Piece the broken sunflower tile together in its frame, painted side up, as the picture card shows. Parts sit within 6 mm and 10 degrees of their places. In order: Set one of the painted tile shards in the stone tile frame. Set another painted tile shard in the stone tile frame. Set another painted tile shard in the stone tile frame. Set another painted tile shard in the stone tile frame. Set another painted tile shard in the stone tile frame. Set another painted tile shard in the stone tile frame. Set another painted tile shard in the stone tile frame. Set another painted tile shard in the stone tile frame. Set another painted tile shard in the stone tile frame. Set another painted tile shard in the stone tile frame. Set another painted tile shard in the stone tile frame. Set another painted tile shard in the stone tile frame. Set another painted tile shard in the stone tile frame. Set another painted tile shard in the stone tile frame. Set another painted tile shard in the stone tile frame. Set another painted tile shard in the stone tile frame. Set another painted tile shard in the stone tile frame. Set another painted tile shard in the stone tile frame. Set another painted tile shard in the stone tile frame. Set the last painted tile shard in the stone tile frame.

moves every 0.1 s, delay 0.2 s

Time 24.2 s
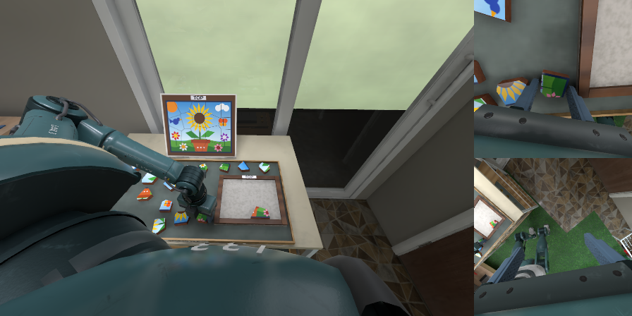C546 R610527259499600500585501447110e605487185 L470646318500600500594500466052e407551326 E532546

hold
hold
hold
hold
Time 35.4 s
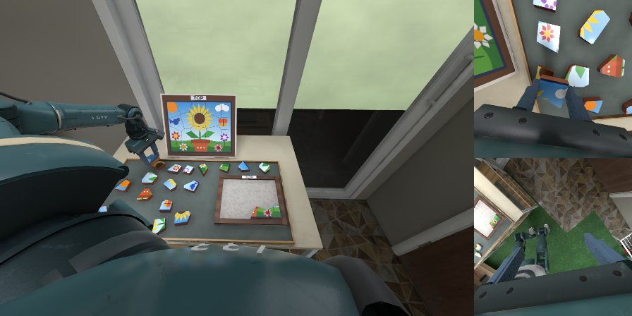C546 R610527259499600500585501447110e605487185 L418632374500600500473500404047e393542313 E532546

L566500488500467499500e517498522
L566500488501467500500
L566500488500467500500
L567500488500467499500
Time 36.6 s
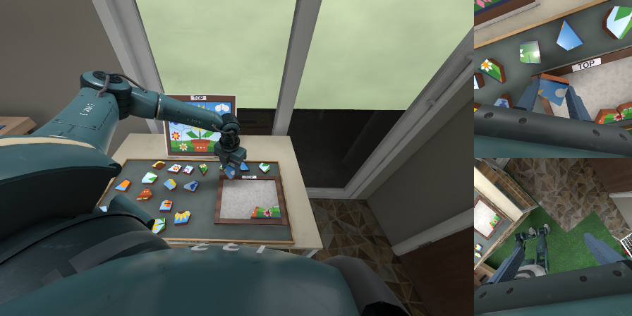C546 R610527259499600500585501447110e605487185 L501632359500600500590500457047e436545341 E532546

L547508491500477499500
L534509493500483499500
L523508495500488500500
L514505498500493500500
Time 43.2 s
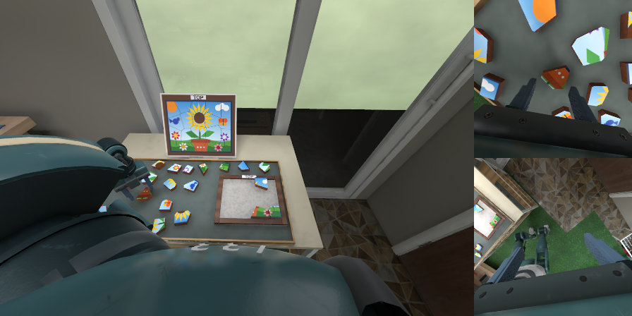C546 R610526259499600500585501447110e605487186 L412639339501600500576500564060e380539288 E532546

L500513500
L501508500
L500504500
hold
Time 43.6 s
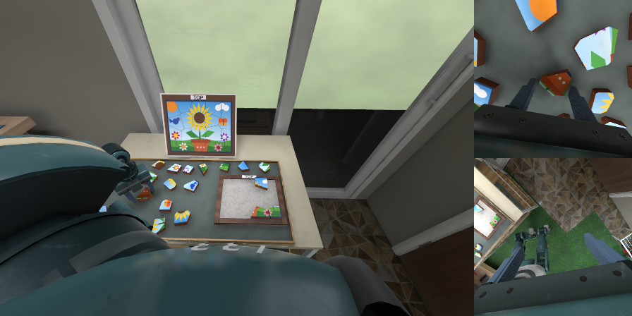C546 R610526259499600500585501447110e605487186 L412645339501600500576499565060e382539292 E532546

hold
L500500500500500500483
hold
hold
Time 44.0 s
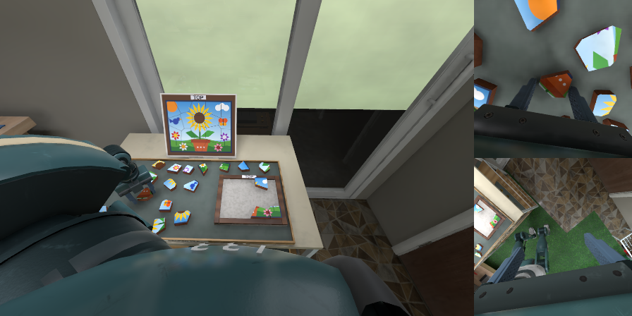C546 R610526259499600500585501447110e605487186 L412645339501600500576499565059e382539293 E532546

hold
hold
hold
L500490500500500500490
L501480500
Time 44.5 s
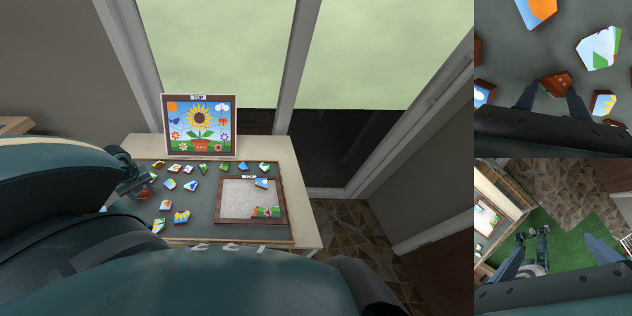C546 R610526259499600500585501447110e605487186 L412645339501600500576499565050e382539293 E532546

L504475500500503500500e494499484
L509476499500508500500e496500486
L518478498500516499500e497501493
L526482497499525500500
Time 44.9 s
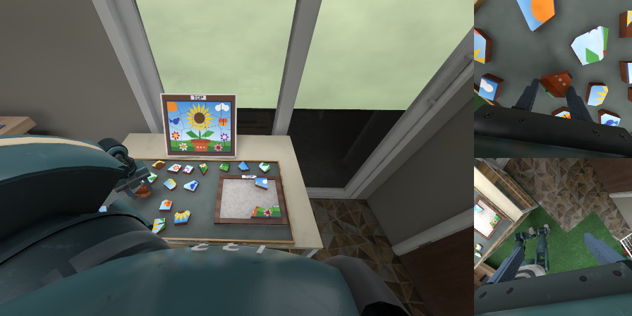C546 R610527259499600500585501447110e605487186 L414637339501600500579499561049e380539287 E532546

L536489496499534500500
L544496495500541500500
L548500494500545499500
L549500494500546499500
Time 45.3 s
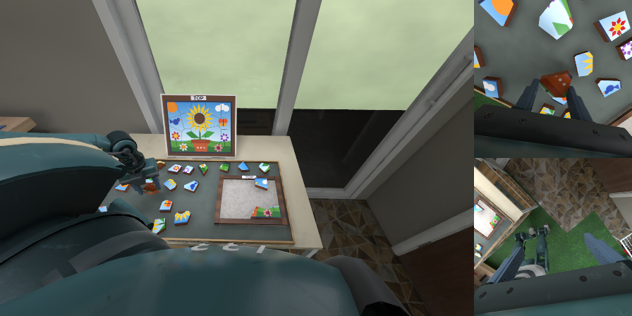C546 R610527259499600500585501447110e605487185 L428632337501600500598499520049e381539292 E532546

L549500494500546500500
L549500494500545500500
L549500493499545499500
L548500494499545499500
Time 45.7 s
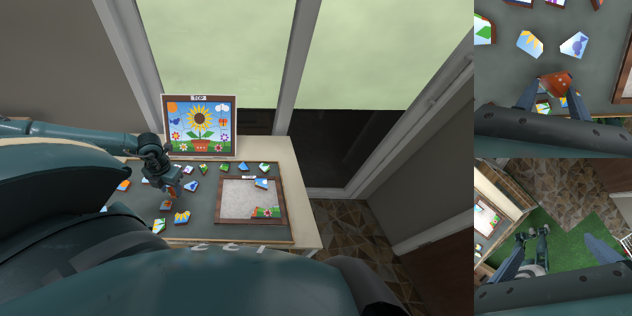C546 R610527259499600500585501447110e605487185 L448632334500600499589499454049e388541306 E532546

L548500494500545500500
L549500494501545500500e537506539
L549500493500546499500
L548499494500546499500
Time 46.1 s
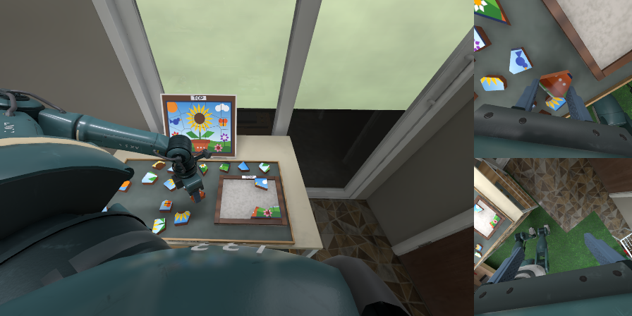C546 R610527259499600500585500447110e605487185 L468632331500600499542499409049e402545322 E532546

L548500493500545499500
L548500494500545500500e548502528
L548500494500545500500e552499525
L548500495500545499500e552499520
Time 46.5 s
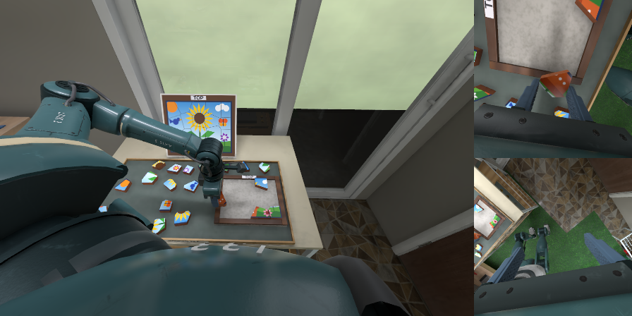C546 R610527259499600500585500447110e605487185 L488632329499600499478499403049e420546335 E532546

L541505495500539499500e544505513
L533509495500532499500e537508508
L524510496500524500500e529507505
L517507498501516500500e521504503
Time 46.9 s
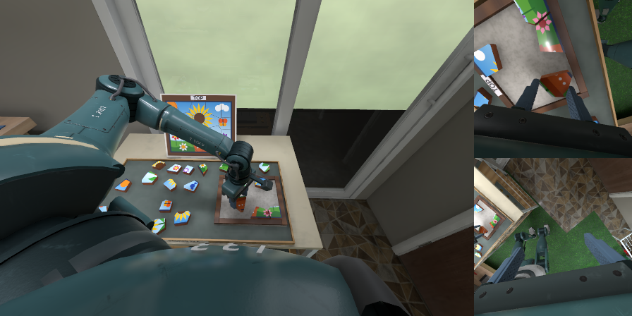C546 R610527259499600500585501447110e605487185 L505634327499600500429499430049e439547341 E532546

L510505499500509499500e512503501
L505504499500505499500
hold
hold
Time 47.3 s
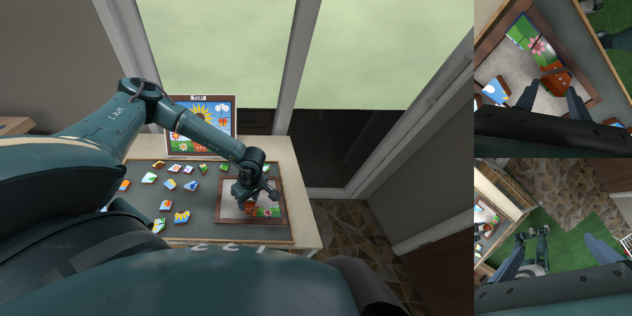C546 R610527259499600500585501447110e605487185 L510636326500600500418500443049e445549342 E532546

hold
L500500500499500499500
L500500500497500497500
L500501501496500497500
L500501501
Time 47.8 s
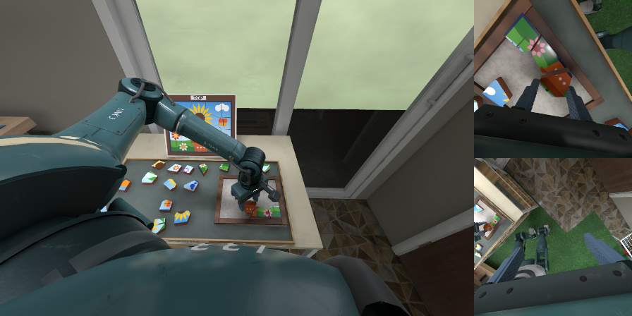C546 R610527259499600500585501447110e605487185 L510636326502600499417501444049e444549342 E532546

L500502500
L500503499
L500504500
L500505500
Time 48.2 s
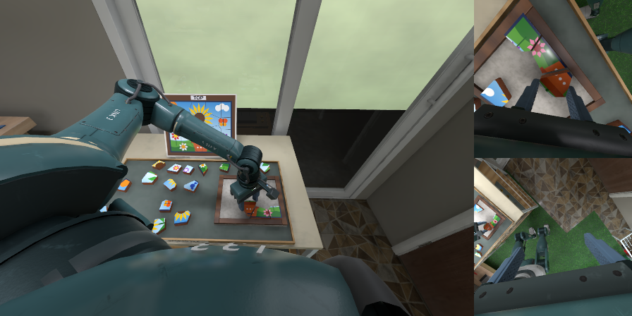C546 R610527259499600500585501447110e605487186 L510637326503600496417500444049e443549342 E532546

L500505500
L501505499
L501505499
L501505499
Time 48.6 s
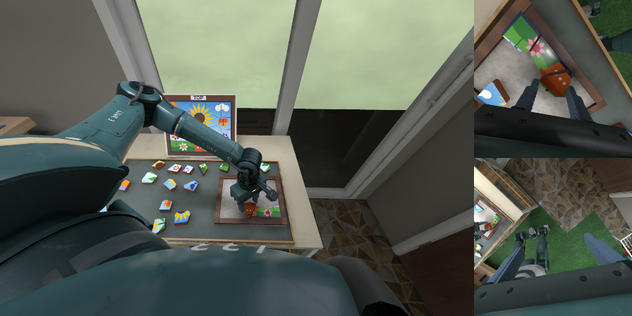C546 R610527259499600500585501447110e605487185 L510639326503600496417501444049e444551342 E532546

L500505500
L500505500
L500504499
hold
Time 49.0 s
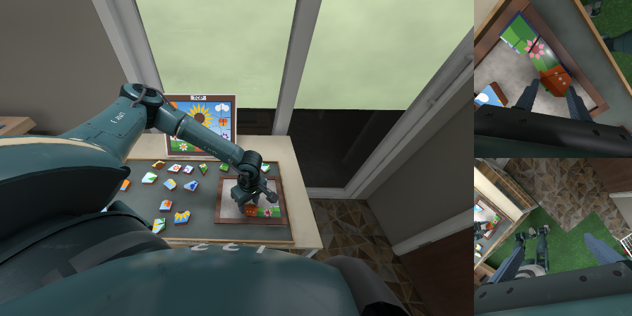C546 R610527259499600500585501447110e605487185 L511642326503600496417501444049e445552342 E532546

L500500500
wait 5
L500500500500500500510
L500500500500500500506
hold
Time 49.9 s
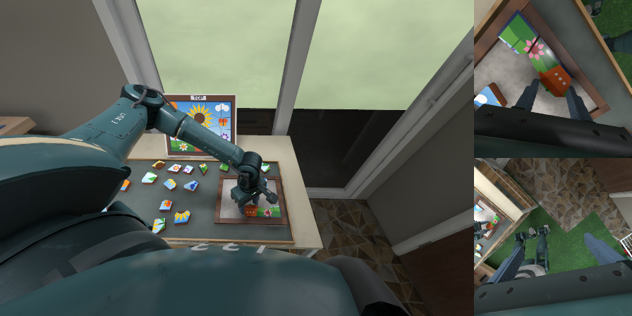C546 R610527259499600500585501447110e605487185 L511642326503600496417500444054e445552342 E532546

hold
hold
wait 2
L500491500
L499483500
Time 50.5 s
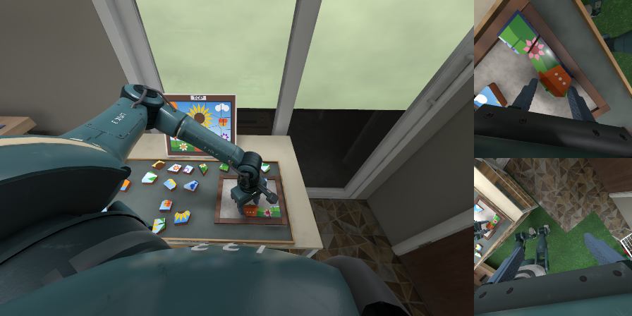C546 R610527259499600500585501447110e605487185 L511642326503600496417500444055e445552342 E532546

L495481500500502500500
L490486499500506500505
L480492498500511500500
L469497497501516500500
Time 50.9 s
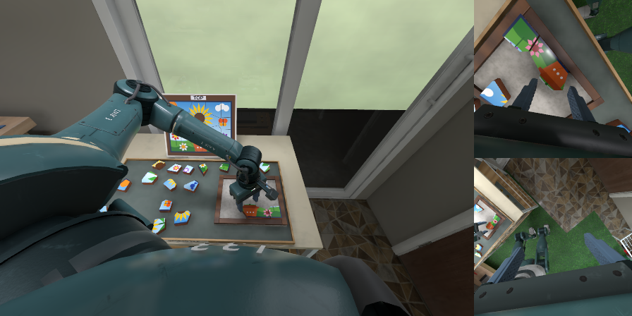C546 R610527259499600500585501447110e605487186 L509635326503600496415501447057e441548342 E532546

L456500496501522500500
L448500495501528500500
L443500494502530500500
L442500493502531500500
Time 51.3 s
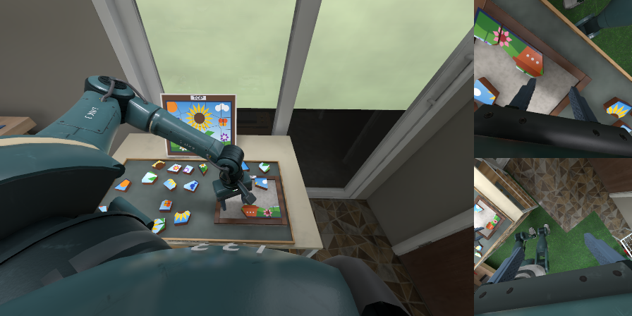C546 R610527259499600500585501447110e605487185 L492635324502600497403502474060e425546337 E532546

L442500494502531501500
L444501494501530502500e448499458
L450505495501526502500e456501459
L458508496501521501500
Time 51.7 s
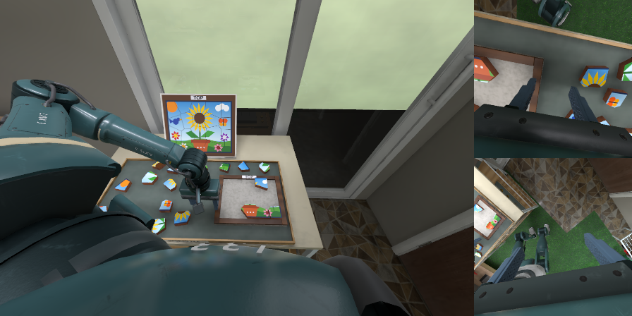C546 R610527259499600500585501447110e605487185 L468635321501600499402502518060e402544323 E532546

L471509498501516501500
L479508498501512501500
L488505499501507501500
L493503499
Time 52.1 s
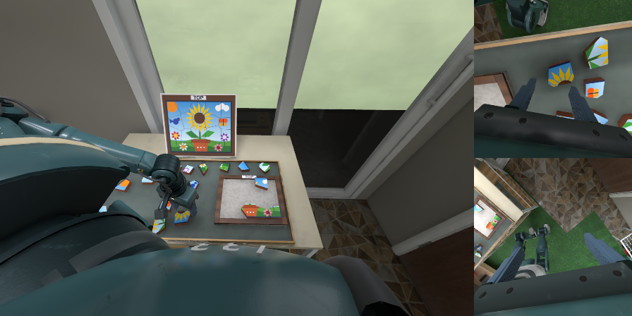C546 R610526259499600500585501447110e605487186 L455638320500600500409500542060e392543311 E532546

L497502499500501500500
L499501500
hold
hold
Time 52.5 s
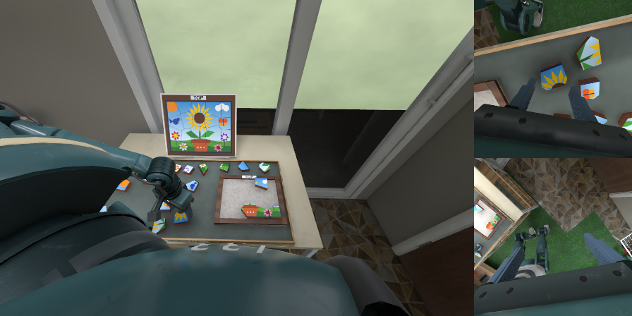C546 R610527259499600500585501447110e605487186 L453639320500600500411500545060e391543310 E532546

hold
L501507500
L501514500
L501516500
L501513500
L500509500
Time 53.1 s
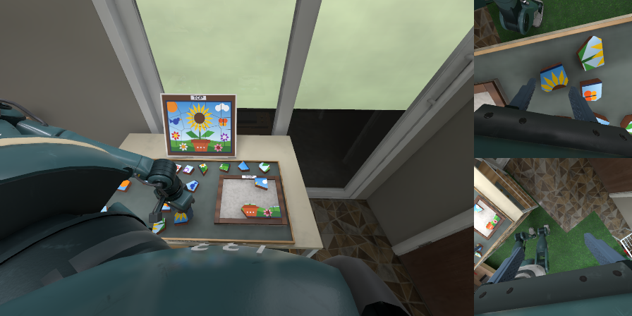C546 R610527259499600500585501447110e605487185 L453642320500600500410500545060e393544313 E532546

hold
hold
hold
L500500500500500500483
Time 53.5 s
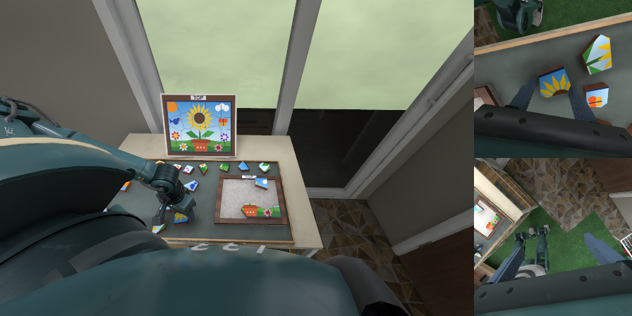C546 R610527259499600500585501447110e605487186 L453645320500600500410500544060e394545315 E532546

hold
hold
hold
hold
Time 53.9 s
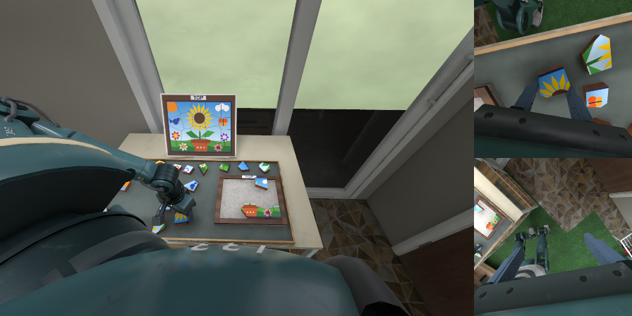C546 R610527259499600500585501447110e605487186 L453645320500600500410500544050e394545315 E532546

hold
L500490500500500500490
L500481501
L503476502500496500500
L506476503500491500500
L512478506500484500500
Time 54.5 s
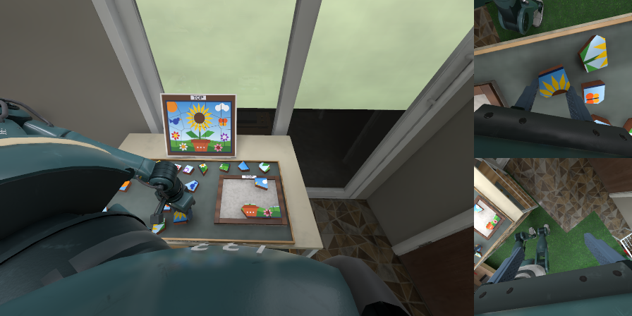C546 R610526259499600500585501447110e605487186 L453640320500600501410500544050e392543311 E532546

L517482510500476500500
L524489513500466500500
L529496515500458500500
L532500516500454499500
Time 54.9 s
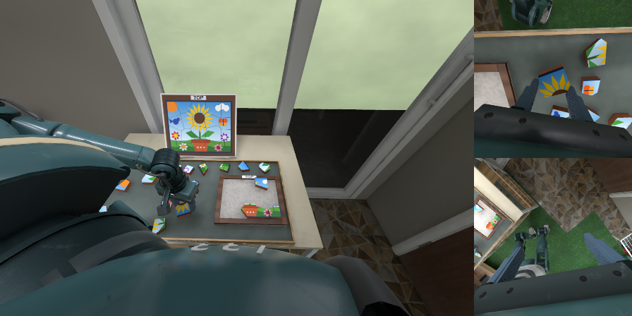C546 R610526259499600500585501447110e605487186 L459632323500600500402500518050e394543314 E532546

L532501517500453499500
L532500517500453499500
L531500516500454500500
L531500516500453500500
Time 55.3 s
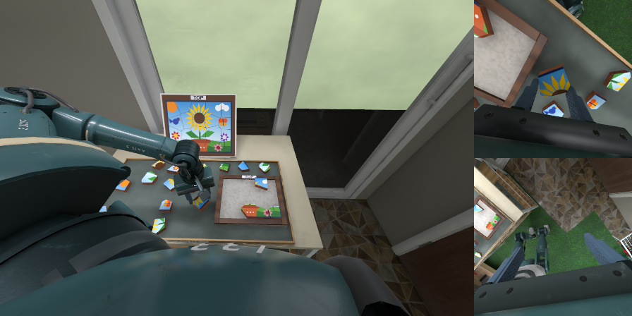C546 R610526259499600500585501447110e605487186 L472632330500600500411500454050e406546326 E532546

L532500516500453500500e529504519
L532500516500453499500
L532499517501453499500
L531500517501454500500
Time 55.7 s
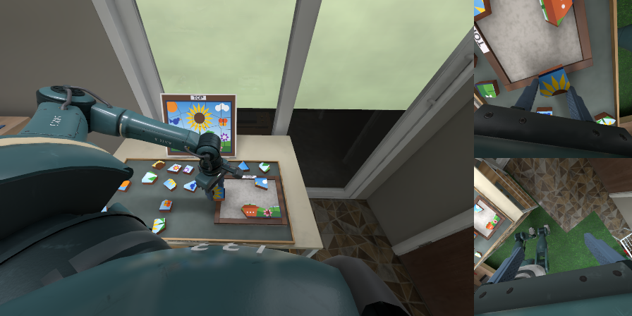C546 R610527259499600500585500447110e605487185 L485632337500600500460499409050e418548333 E532546

L531500516500454500500
L531500516500453500500e531505511
L530500516500455500500
L527503514500461500500
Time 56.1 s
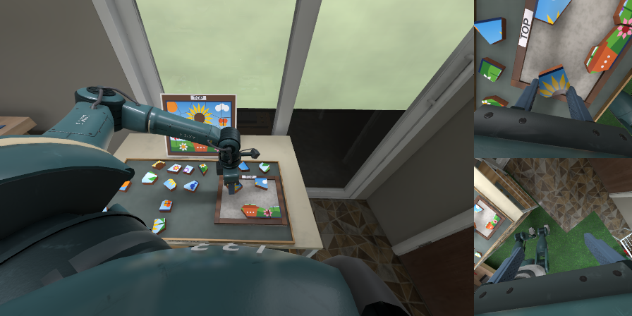C546 R610527259499600500585501447110e605487185 L498632344500600500525500403050e430552338 E532546

L522508511500467499500
L516509509501475499500
L511508506501483500500
L507505503500490500500
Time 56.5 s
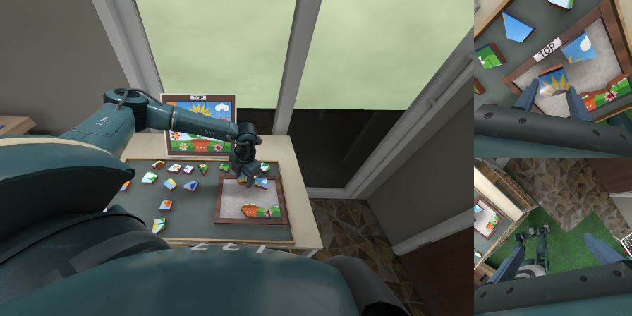C546 R610526259499600500585501447110e605487185 L509634349500600499571500430050e439555340 E532546

L504503502500495500500
L501501501500498500500
hold
hold
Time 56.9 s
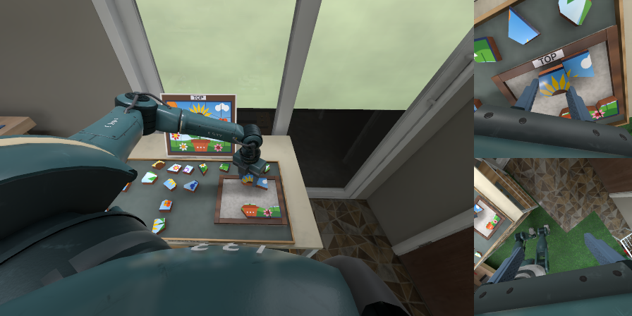C546 R610526259499600500585501447110e605487185 L511636350500600500580500440050e442556340 E532546

hold
L500500500
L500501500
L499503500
L499505500
L499505501
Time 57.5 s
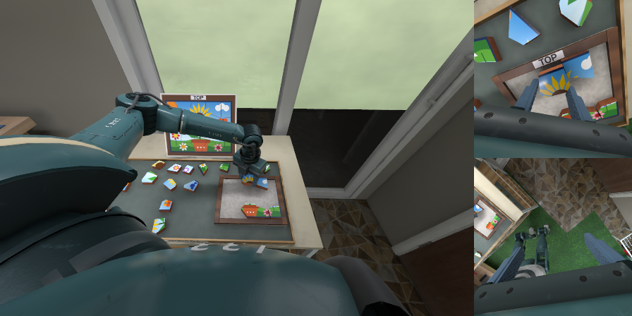C546 R610526259499600500585501447110e605487186 L511636351500600500580500440050e442556340 E532546

L500505500
L500505500
L501505500
L501504501
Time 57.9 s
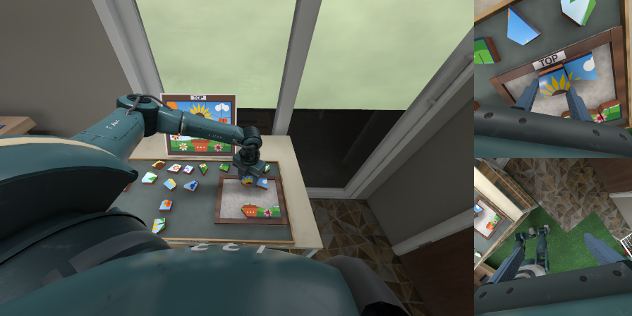C546 R610526259499600500585501447110e605487185 L511638351500600500580500440050e442557340 E532546

L501505501
L501505500
L501505500
L501504500
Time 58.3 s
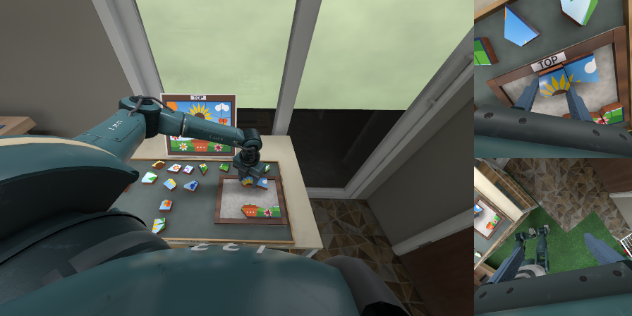C546 R610526259499600500585501447110e605487186 L511641351500600500580500440050e443558340 E532546

hold
L500501500
hold
hold
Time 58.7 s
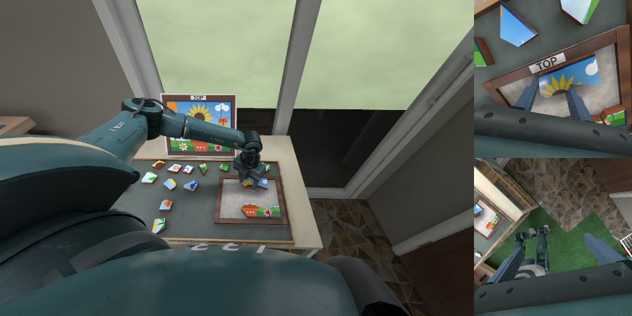C546 R610526259499600500585501447110e605487186 L512642351500600500580500440050e443559340 E532546

L500500501500500500510
L500500501500500500506
hold
hold
hold
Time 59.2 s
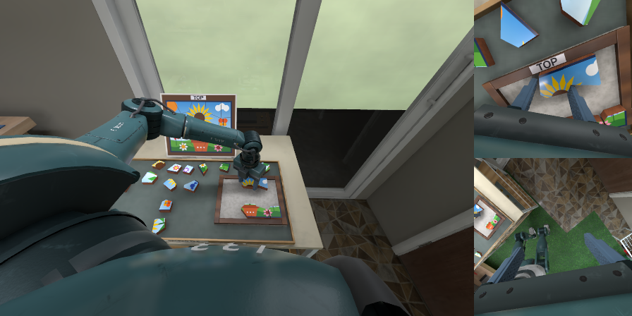C546 R610526259499600500585501447110e605487186 L511642351500600500580500440056e443559340 E532546

hold
L500491500
L499483499
L496480498
L490485495500501500500
L481491490500502500500
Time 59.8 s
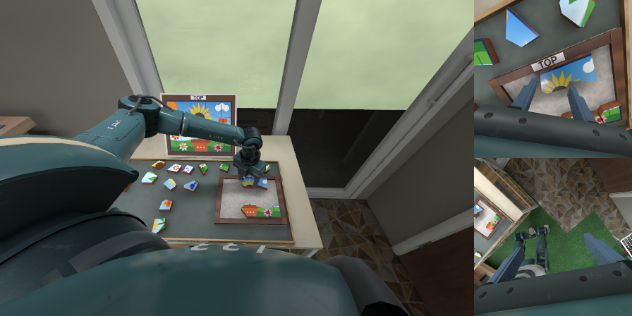C546 R610526259499600500585501447110e605487186 L511637351500600500580500440056e441557340 E532546

L471497485500503500500
L458500479500504500500
L449500475500504500500e453489484
L446500472499505500500
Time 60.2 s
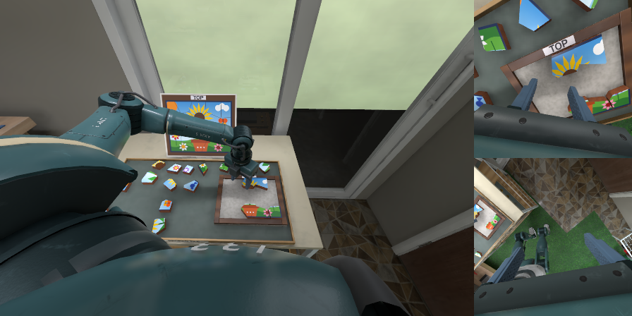C546 R610526259499600500585501447110e605487185 L499634345500600500578500437056e429554337 E532546

L446500472499505500500
L445500471500505501500
L445500472500505501500
L446500472500505500500
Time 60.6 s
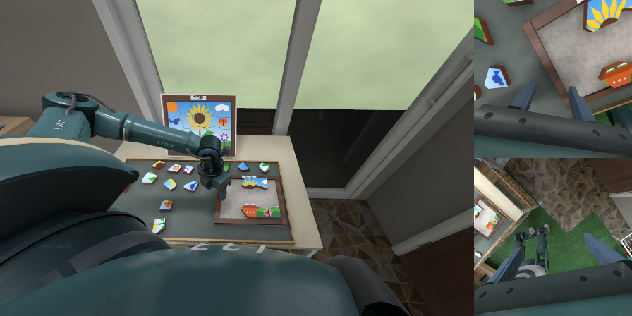C546 R610527259499600500585501447110e605487185 L476635333500600500573500432056e408550327 E532546

L445500472500505500500
L445500472500505500500
L446501472499505501500
L453504476499504501500e476481457
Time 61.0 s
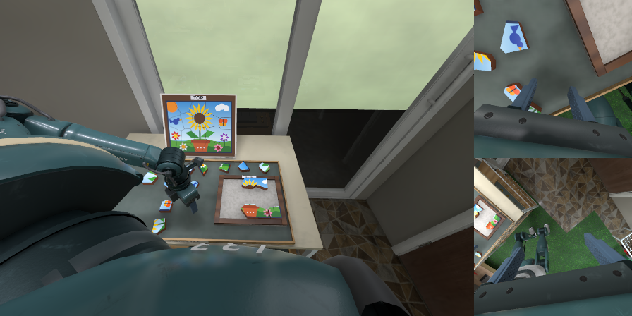C546 R610527259499600500585501447110e605487185 L454635321501600501568500427056e390542309 E532546

L461508480500503500500
L472509486500502500500
L480508489500502501500
L488506494
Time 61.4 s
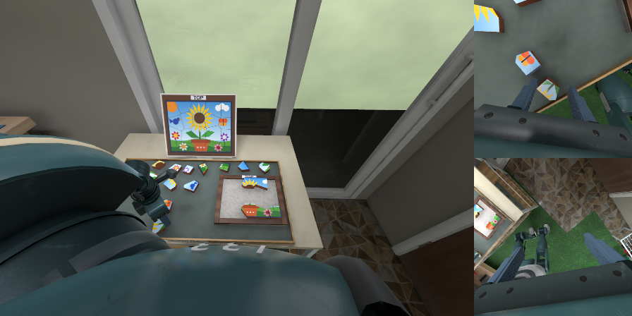C546 R610526259499600500585501447110e605487186 L437637313501600500564500423056e382534294 E532546

L494503497
hold
hold
L500500500
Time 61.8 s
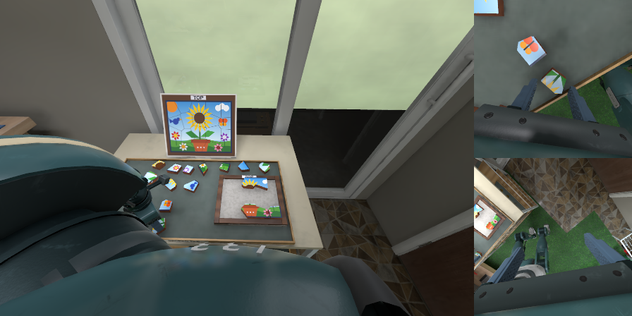C546 R610526259499600500585501447110e605487186 L434639311500600500564500423056e382533292 E532546

hold
L500501500
L500507500499500499500
L500513500
L500515501
L500513500
L500508500
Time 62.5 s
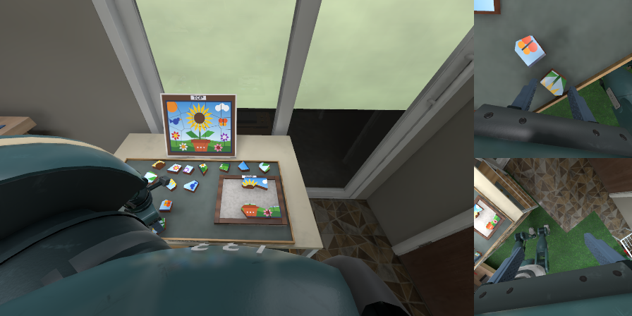C546 R610526259499600500585501447110e605487186 L434642311501600499563499423056e383535296 E532546

L500503500
hold
L500500500500500500484
hold
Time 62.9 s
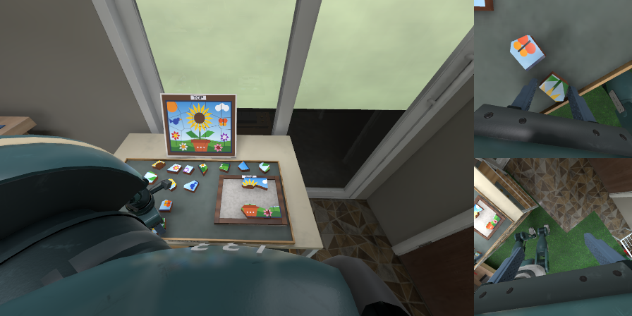C546 R610526259499600500585501447110e605487186 L434645311501600499564499423056e384536297 E532546

hold
hold
hold
hold
